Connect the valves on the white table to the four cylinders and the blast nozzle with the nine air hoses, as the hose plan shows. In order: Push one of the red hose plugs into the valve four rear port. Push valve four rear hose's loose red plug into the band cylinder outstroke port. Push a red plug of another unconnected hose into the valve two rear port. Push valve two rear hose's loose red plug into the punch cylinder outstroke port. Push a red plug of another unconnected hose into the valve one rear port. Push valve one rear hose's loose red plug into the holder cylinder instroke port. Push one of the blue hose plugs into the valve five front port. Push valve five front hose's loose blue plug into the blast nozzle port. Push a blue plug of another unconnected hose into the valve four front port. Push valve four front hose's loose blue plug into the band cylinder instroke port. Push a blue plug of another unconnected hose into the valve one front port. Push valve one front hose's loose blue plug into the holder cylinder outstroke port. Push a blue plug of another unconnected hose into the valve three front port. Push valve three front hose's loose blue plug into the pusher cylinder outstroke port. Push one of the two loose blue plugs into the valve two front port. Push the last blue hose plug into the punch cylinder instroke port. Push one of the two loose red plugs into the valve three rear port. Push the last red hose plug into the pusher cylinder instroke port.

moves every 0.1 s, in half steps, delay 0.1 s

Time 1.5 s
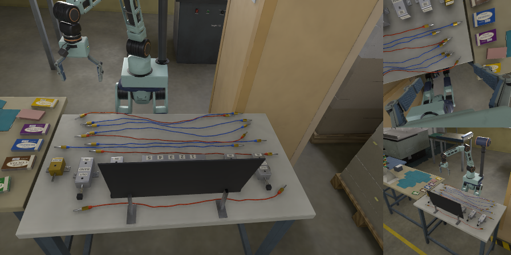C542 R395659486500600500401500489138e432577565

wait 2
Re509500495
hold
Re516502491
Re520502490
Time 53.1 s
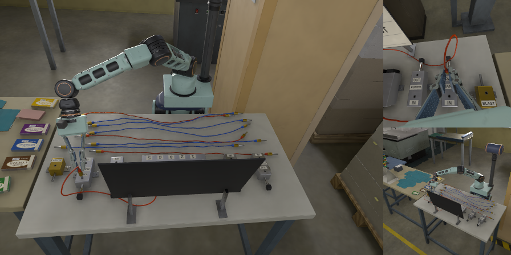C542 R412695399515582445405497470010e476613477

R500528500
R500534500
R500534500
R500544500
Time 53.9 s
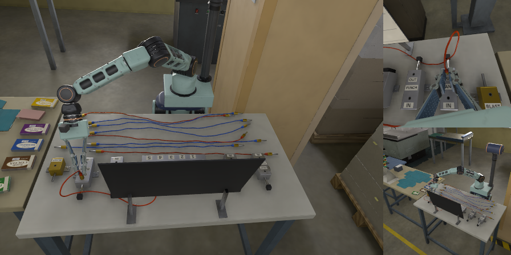C542 R412700399515580442405497470010e474615477

hold
R500528500
R500514500
R501502502
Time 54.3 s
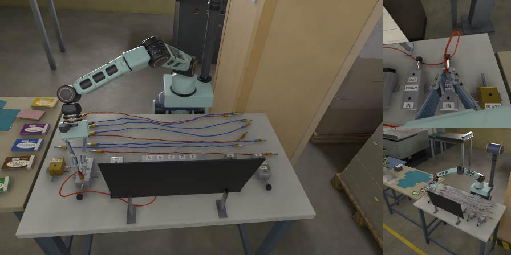C542 R412700399515580443405497470010e474615477

R501496502e511502495
R501494502e509502495
Re502500499
R501494502500500500500
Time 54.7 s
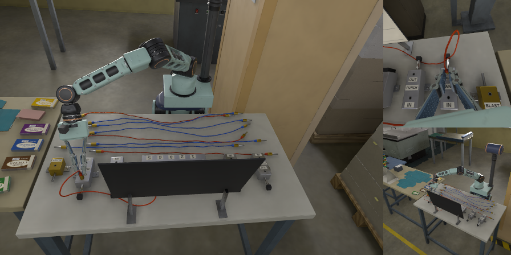C542 R412700399515582445405498470010e476615476

hold
R501498502
hold
hold
hold
R500500500
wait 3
R500500500500500500513
hold
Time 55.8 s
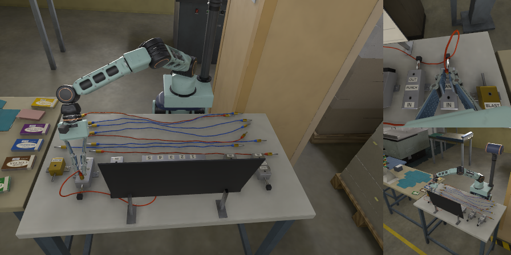C542 R412700399515582445405497470010e476615476

hold
hold
R501500502
R498488509
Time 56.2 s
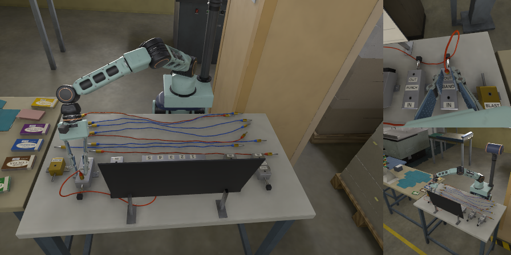C542 R412700399515582445405497470024e476615476

R495470518
R496450528500502500500
R500434535501504498516
R514424535507508496500
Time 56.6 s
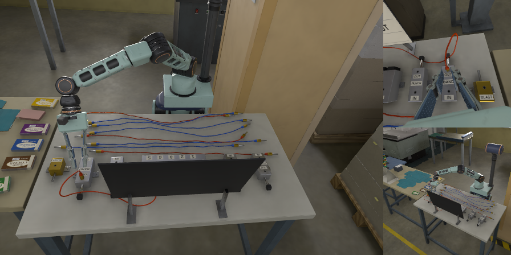C542 R411692404515582445404498471024e476611479

R532418531514514492500e541460520
R555420524520520488500e554462516
R569432518521522486500e559464518
R584450518519522486500e564466521
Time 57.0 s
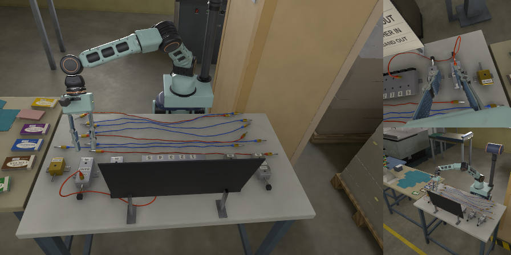C542 R419674410514586452402506484040e485602484

R595474519518520489500e571468523
R604490520518518489500e572470527
R604498522518518489500e568472528
R602502523518518489500e563476530
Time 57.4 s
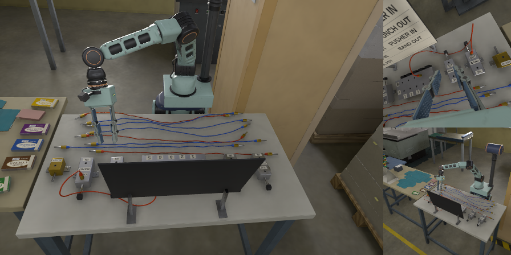C542 R440669414514591460401516500040e500594490

R604502522518518489500e559480533
R602502521516516489500e555482532
R602500521516516489500e551484533
R602502523516518489500e547486534
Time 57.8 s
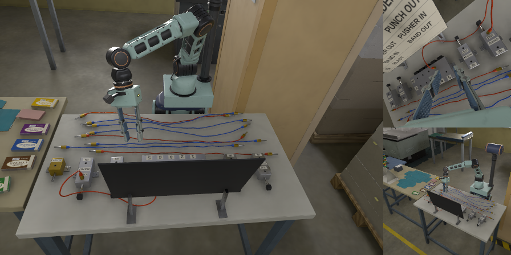C542 R462669419516594469404522516040e514589497

R602502523516518489500e545490533
R604500520515516487500e542492532
R604500520515516487500e538494531
R602500523518518489500e536496531
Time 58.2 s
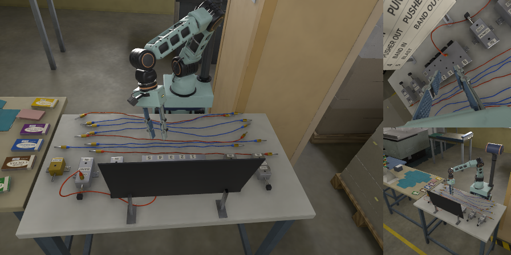C542 R485669423520595476409527531040e524586505

R602500523518518489500e535498529
R602500523516516489500e535498528
R602500523516516489500e533500528
R602500521516518489500e532502524
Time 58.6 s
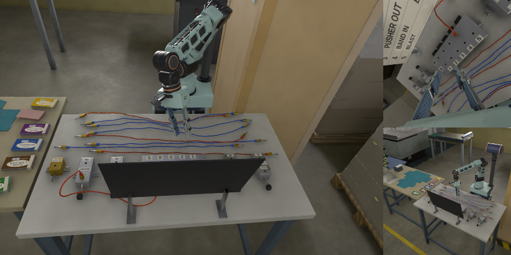C542 R504669428524596484415529545040e533585512

R602500521516518489500e531504522
R602500523516518489500e529504523
R602500523515518487500e529506521
R600500522515516487500e528506519
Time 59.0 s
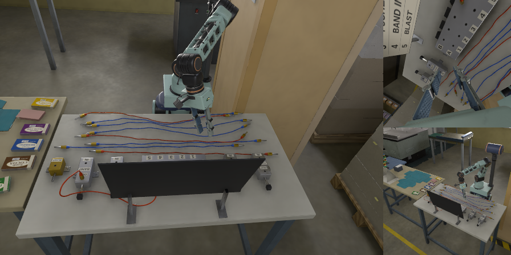C542 R530669433530595491426529561040e540586518

R602500521516516489500e526506518
R602500523516518489500e526508518
R604500522516518489500e528510517
R602500523516518489500e525510516
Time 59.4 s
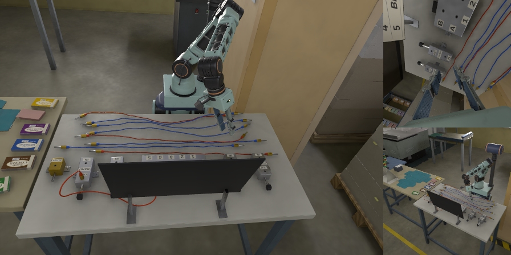C542 R549669437536593497436527572040e546587522

R600500522513518488500e523510516
R602500521513518488500e525510516
R602500521516516489500e524512512
R600502522516516489500e524512510
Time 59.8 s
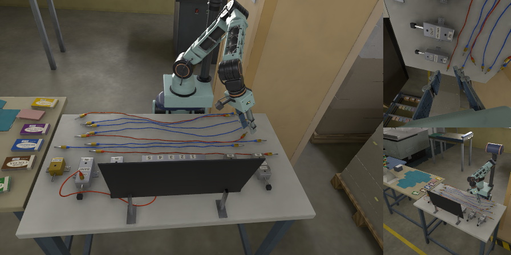C542 R572669441543590501449523583040e552590526

R600504522516518489518e524514512
R593518521515520487500e526516509
R584544518515520487500e530522502
R568566514515520487500e531526493
